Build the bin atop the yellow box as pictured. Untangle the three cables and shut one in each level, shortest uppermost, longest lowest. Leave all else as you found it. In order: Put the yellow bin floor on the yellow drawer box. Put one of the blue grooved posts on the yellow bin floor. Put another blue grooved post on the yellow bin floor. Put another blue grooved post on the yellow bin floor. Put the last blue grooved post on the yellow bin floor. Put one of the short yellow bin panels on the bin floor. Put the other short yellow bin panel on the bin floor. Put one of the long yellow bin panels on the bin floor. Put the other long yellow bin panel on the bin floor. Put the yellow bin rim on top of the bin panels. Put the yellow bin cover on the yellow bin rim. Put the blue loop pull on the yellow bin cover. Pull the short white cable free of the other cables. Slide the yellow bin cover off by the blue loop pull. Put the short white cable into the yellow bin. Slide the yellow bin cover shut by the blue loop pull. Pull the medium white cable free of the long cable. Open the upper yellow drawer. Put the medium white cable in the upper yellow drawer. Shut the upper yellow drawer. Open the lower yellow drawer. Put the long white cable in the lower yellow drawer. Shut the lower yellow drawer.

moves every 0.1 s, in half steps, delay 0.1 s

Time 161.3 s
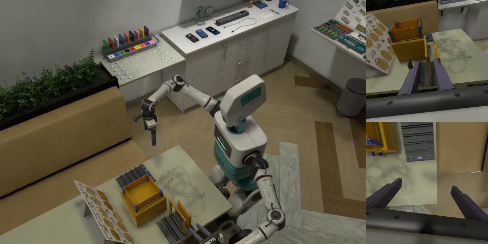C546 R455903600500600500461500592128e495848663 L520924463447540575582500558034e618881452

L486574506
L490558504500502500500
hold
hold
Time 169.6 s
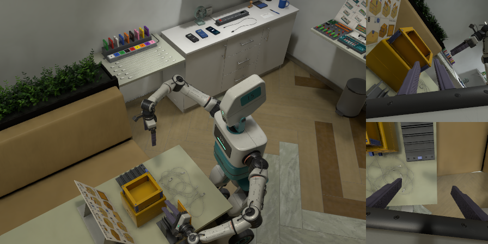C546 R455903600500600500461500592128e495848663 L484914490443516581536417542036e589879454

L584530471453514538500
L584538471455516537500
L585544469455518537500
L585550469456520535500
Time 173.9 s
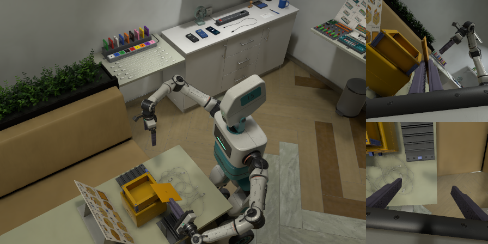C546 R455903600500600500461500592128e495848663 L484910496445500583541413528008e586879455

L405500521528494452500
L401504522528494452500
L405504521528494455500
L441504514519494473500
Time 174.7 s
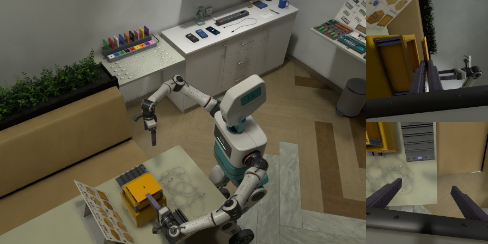C546 R455903600500600500461500592128e495848663 L458910502441504581498400503008e565880464

L500504500
L501520499
L501538499
L500542500
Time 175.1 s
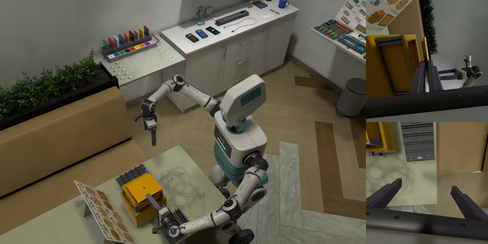C546 R455903600500600500461500592128e495848663 L458912502441504581498400503008e565881465

L499532501
L500522500
L500516500500500500512
L500508500
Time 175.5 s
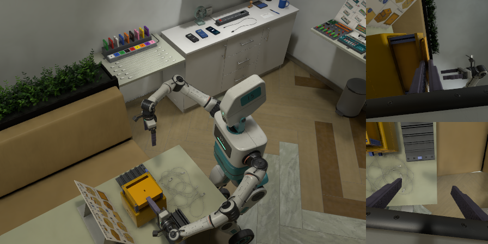C546 R455903600500600500461500592128e495848663 L458920502441504581498400503008e563886466

hold
hold
L501500496
L514500477
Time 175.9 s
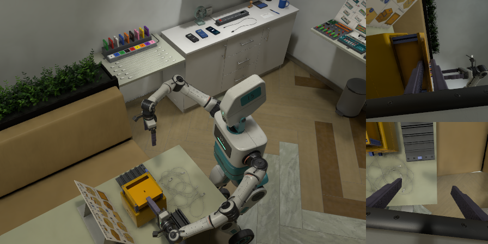C546 R455903600500600500461500592128e495848663 L458921502441504581498400503020e563887466

L527498462
L521480470
L507466493
L494472511
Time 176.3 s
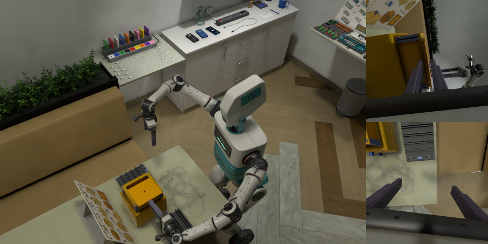C546 R455903600500600500461500592128e495848663 L462919496441504581498400503020e566886464

L486490520
L483500523
L484500521
L486500520
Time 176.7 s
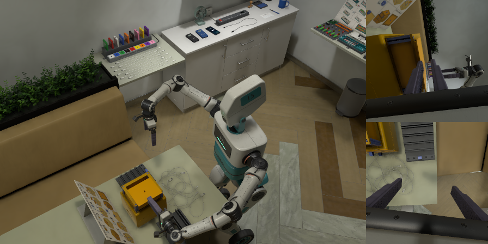C546 R455903600500600500461500592128e495848663 L459916500442504581498400503020e566884464

L486500520
L486500520
L487500518
L491500511
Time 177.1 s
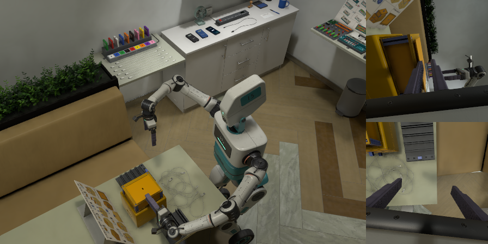C546 R455903600500600500461500592128e495848663 L456915504442504581498400503020e563884466

hold
hold
hold
R499518496496524504460 L514490480494500503500
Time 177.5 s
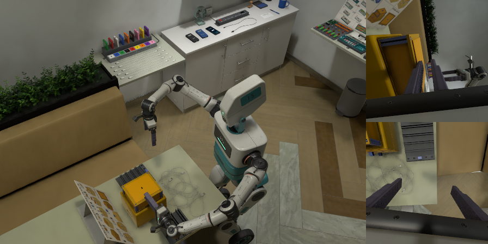C546 R455903600500600500461500592128e495848663 L455915506441504581498400503020e563885466

R499534493493550507460 L527478465486502508518
R499540493491560508460 L523476472470504518500
R497540492489560508500 L510480493457506528500
R497542492487558507460 L503484503450508532500
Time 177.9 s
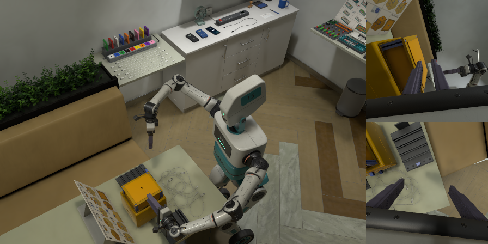C546 R455910599494600496495504600105e495849666 L459911500442511581508402519035e567880463

R499540493486558506460e506504520 L503484503448510532500
R500538492486558506460 L503484500448512532500
R500538492484558504463 L503482500449516531500
R497540492483558503500 L503482500450518529500e499456510
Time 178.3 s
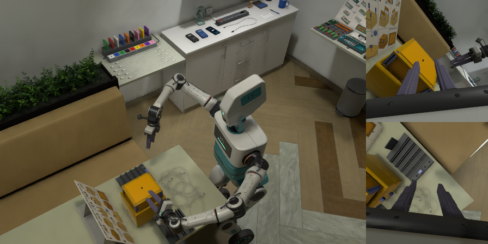C546 R455919597486599490537515592043e497851671 L460908501444528578533422552038e569872463

R497540492483558503500 L503482503450520529500
R497538492482558501500 L504484501452522531500
R500538492480558500500 L504484501452524528500
R499540493479558498500e503508511 L503484500453528527500
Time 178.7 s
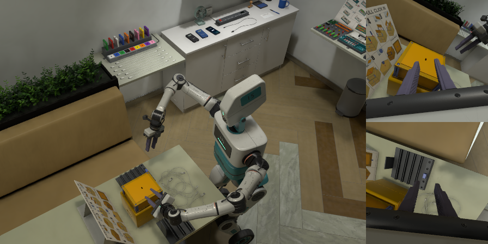C546 R454928595479597485572526564039e497854674 L461904501447544573558455568038e569864465

R499540493477558500500 L504482501453530527500
R497538492477556500500 L504482499455530525500
R500540492477556497500 L506482500457530522500
R497538492475556497500 L501490499474518514500
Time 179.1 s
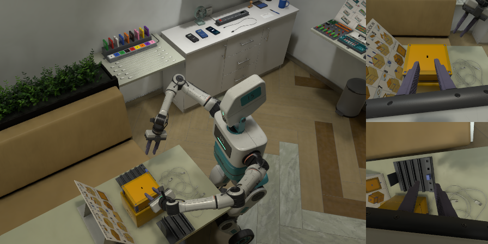C546 R454937593471593479593533518039e497857676 L462900501454560565580496560038e567856469

R497540492475554497500e494536514 L500496500490506504500
R500538492473554496500
R499538493472554494500
R497538492470554496500
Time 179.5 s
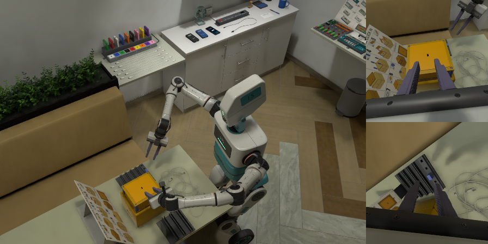C546 R454945591465590474593530479039e496863678 L462899501454562564581500558038e567855469

R499540493470554493500
R500538492469552491500
R499538493468550493500
R497538492468550493500
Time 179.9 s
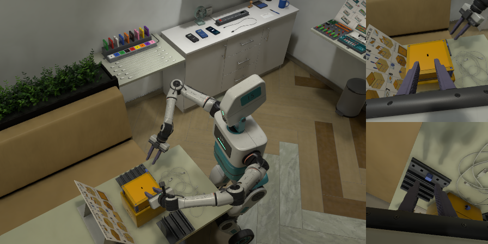C546 R453953590459586470578516440039e495870680 L462899501454562564581500558038e567855469

R499536493469548491500e497532503
R500520494480530494500
R500506497492510497500
L500500500
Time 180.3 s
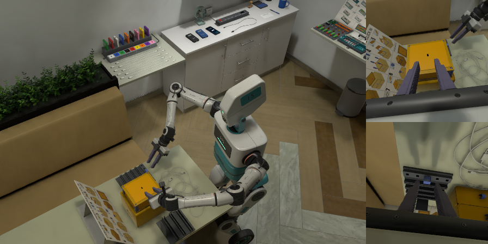C546 R453959588454582466559500419039e494876680 L462899501454562564581500558038e567855469

R499500501
R497502500
R490518493
R482534487
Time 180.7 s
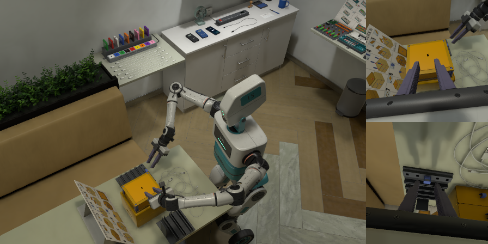C546 R452961588454582466559500419039e494877679 L462899501454562564581500558038e567855469

R477544483
R476542482
R480532486
R487520493
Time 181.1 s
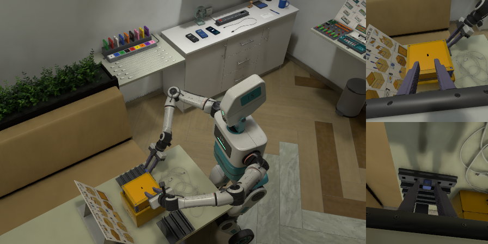C546 R447969584454582466559500419039e491881674 L462900501454562564581500558038e567855469

R496510496
hold
hold
R500500500501500501462
hold
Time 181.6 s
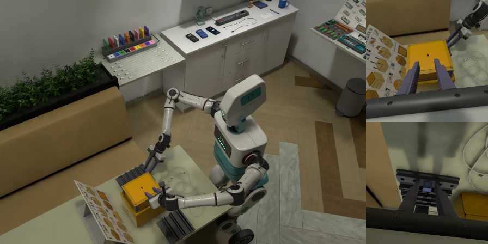C546 R446971584454582466559499419039e490882673 L462899501454562564581500558038e567855469

R500500500
hold
hold
hold
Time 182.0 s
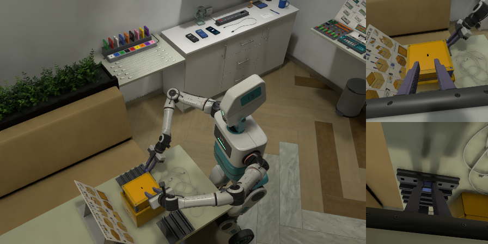C546 R446971584454582466559500419022e490882673 L462899501454562564581500558038e567855469

hold
hold
R500472500e503480503
R500444500e506464509
R497432489497500500500
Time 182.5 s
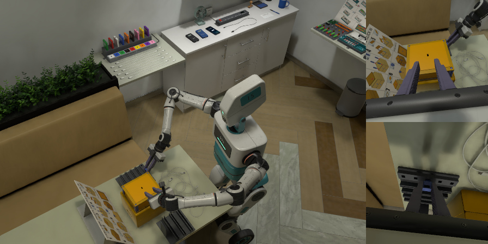C546 R446966584453582466559500419021e490881673 L462900501454562564581500558038e567855469

R492428475494500500500
R486418455492500500500
R482410439489500500500e492464472
R480406435490500499500e490460465
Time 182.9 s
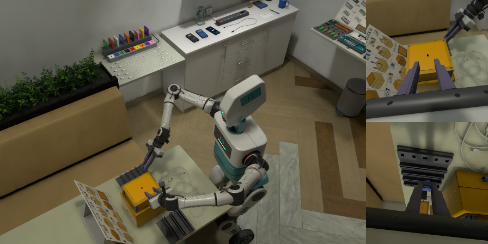C546 R444947575454580461559495419021e490872671 L462899501454562564581500558038e567855469

R483406435492500500500e492458460
R490406436
R493406436499502499500
R497412429501502499500
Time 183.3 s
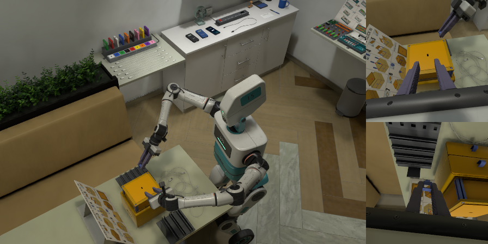C546 R441929563454578459559492419021e489865664 L462900501454562564581500558038e567855469

R502422419503502500500
R509438410506500500500
R515456401507500501500e503468393
R519474394507500501500e510476383
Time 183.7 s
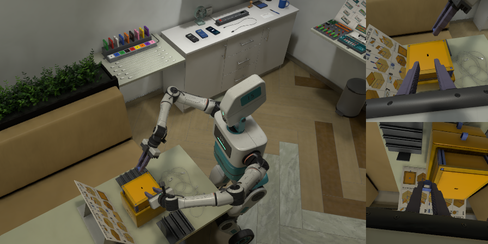C546 R442914544455580462558494419021e488857647 L462899501454562564581500558038e567855469

R522488394507500501500e516488383
R520500407506500503500
R516508425504500504500
R509514458
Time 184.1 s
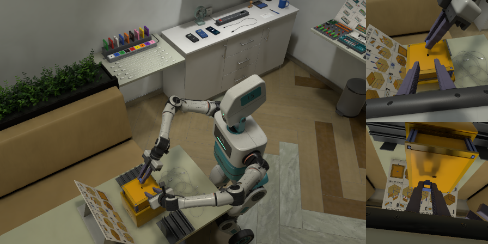C546 R447912523453582466558499418021e491854622 L462899501454562564581500558038e567855469

R503516486
hold
R499504501
hold
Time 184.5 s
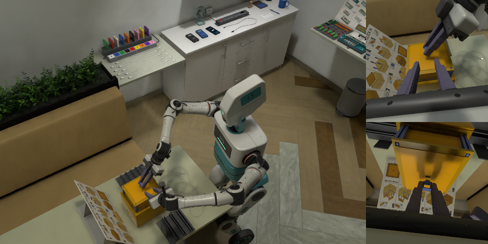C546 R447914520453582466558500418021e492855616 L462899501454562564581500558038e567855469

hold
R500504503
R499510504
R500514503501500499500
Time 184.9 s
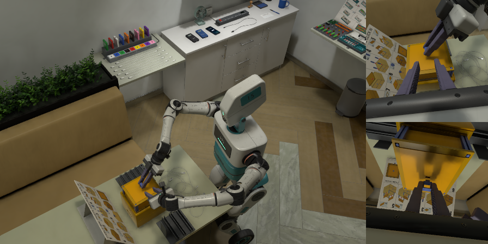C546 R447915520453582466558500418021e492856616 L462899501454562564581500558038e567855469

R501514501
R500514500
R500514500
R500510500
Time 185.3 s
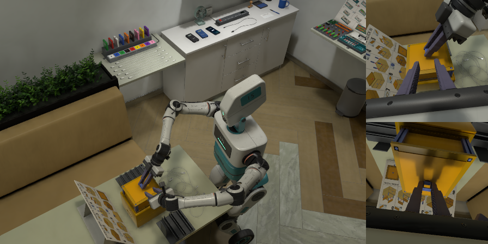C546 R447918520453582467558500418021e491857616 L462899501454562564581500558038e567855469

hold
hold
R499512499
R499520499
R497530500
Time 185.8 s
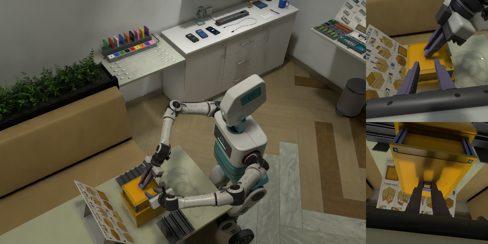C546 R447919520453582467558500418021e491857616 L462899501454562564581500558038e567855469

R496538499
R496538499
hold
hold
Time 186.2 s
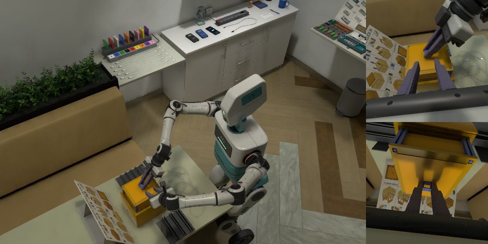C546 R447919520452581466558500418021e491858616 L462899501454562564581500558038e567855469

R499520501
R501504501501500496517
R501502501
hold
R500500500
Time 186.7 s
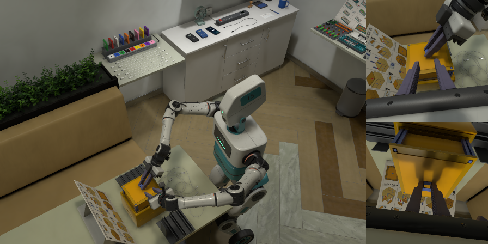C546 R447919520453582467558500418021e491858616 L462900501454562564581500558038e567855469

hold
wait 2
R500500500
hold
hold
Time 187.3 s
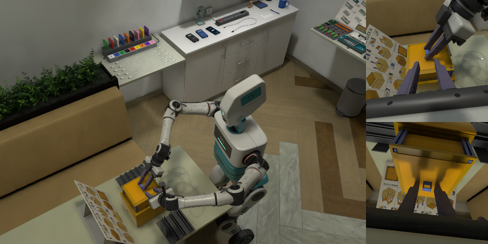C546 R447919520454582467558500418038e491858616 L462899501454562564581500558038e567855469

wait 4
R503494503 L497504503
R514464511499496499500 L484522521
R527434524496492496488 L470540541
R548428548490480487500 L463550554e465516521
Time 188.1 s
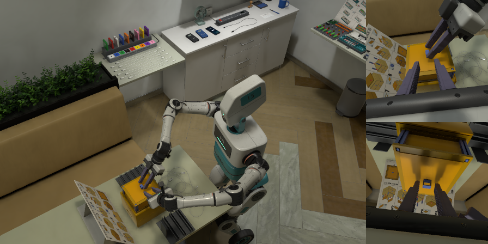C546 R450912522455582464560498420038e491854621 L458904505454562564581500558038e564857471

R568438568485464479500 L464544549e467516521
R577446581479456476500 L479528532e479510513
R579454585477452477500 Le494504503
R577470592479448484500
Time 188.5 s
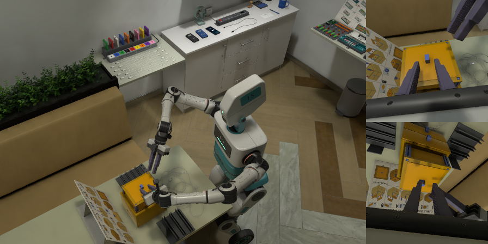C546 R464900537478581446577480439026e488854643 L453910513454562564581500558038e559859474

R572494595479446496500
R555532592483448508500
R541568584487454518500
R527598564494464528500
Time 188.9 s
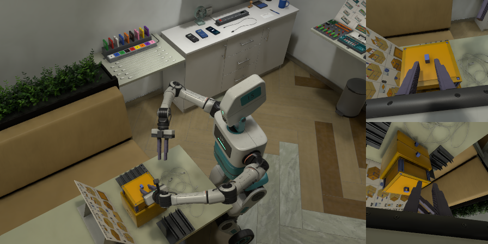C546 R477902556500572431594476475026e491868672 L454910512454562564581500558038e559859474

R515614547503472534500e528540554
R511622531510480535500
R511624517513484535500
R518624504520488534500
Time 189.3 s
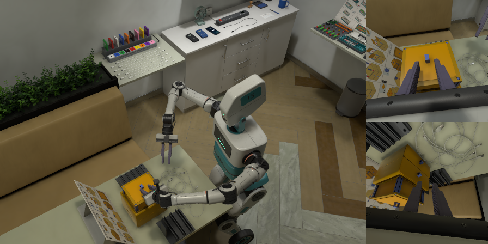C546 R481927566495573432600501493026e498878685 L454910512454562564581500558038e559859474

R528622494525492531500
R544612482530494527500
R558598468532496521500e445520382
R574578458538496513500e446516348
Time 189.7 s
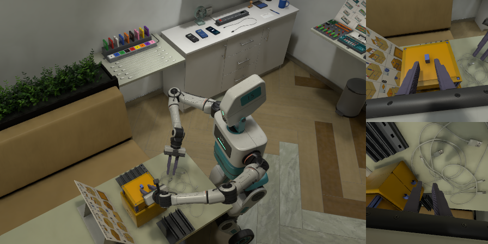C546 R489952563482583447597523503026e492884676 L454910512454562564581500558038e559859474

R585558452540498506500e460512326
R598540448538498496500e482506317
R608526447537498489500e502498326
R611510444534498486500e522500337
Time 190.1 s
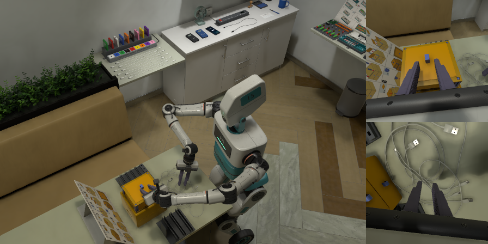C546 R508964553482594472597522511026e483887640 L454910512454562564581500558038e559859474

R613500444533498482500
R616496444531498478500
R608492447526498477500
R568494466514498486500
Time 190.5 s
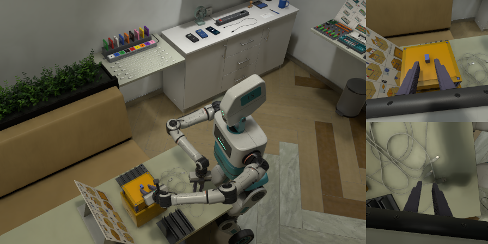C546 R532964540496600496599505516026e491888607 L454910512454562564581500558038e559859474

R524498487
R501500499499500499500
hold
R499504499 L499502501
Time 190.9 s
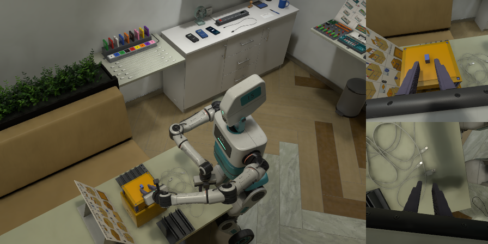C546 R538964538500600500599500516026e496889599 L454910512454562564581500558038e559859474

R499520487 L491510511
R497538477 L483522525
R497550480 L479530532
R499552490 L479532532
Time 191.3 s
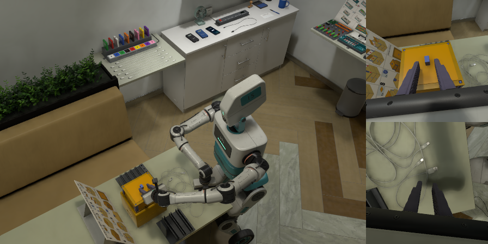C546 R538971534500600500599500516026e497893597 L451914517454562564581500558038e556861476

R500542497 L483524525
R500528500500500500474 L489516514501500501462
R499514499 L494506506
L499502501500500500500
